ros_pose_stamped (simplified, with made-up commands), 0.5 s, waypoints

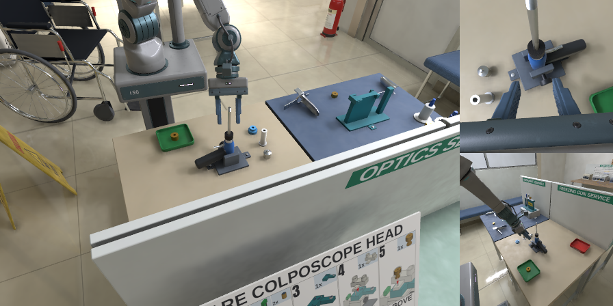R 518 205 117, 50 -10 -86, -19 -98 1, 44. Base. Camera 1160 16 676, -66 20 -72, 28 96 1
pose: {position: {x: 0.5179, y: 0.2048, z: 0.1175}, orientation: {x: 0.960, y: -0.091, z: 0.262, w: 0.028}}
gripper: {position: 0.0440}
base: {forward: 0.0000, left: 0.0000, turn_left: 0.000}

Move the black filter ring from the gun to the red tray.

pose: {position: {x: 0.5728, y: 0.1888, z: 0.1183}, orientation: {x: 0.960, y: -0.091, z: 0.262, w: 0.029}}
